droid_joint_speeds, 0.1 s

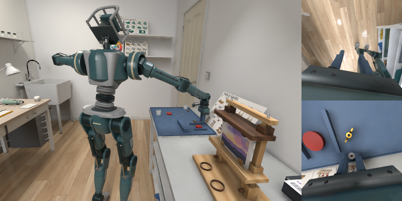R joints 29 66 -42 43 -98 68 -146, 357 -668 20, 0 0 -100, 91 42 0, 21. L joints 103 82 -94 128 98 -97 46, 329 333 297, -1 0 -100, 0 -100 0, 46. Torso joints 482. Base. Camera -879 -618 514, 91 30 -28, 32 -95 3

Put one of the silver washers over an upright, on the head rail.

[-0.12, 0.27, 0.04, 0.41, 0.10, 0.09, 0.28, 1.00, 0.00, 0.00, 0.00, 0.00, 0.00, 0.00, 0.00, 0.58, 0.000, 0.000, 0.000, 0.00]
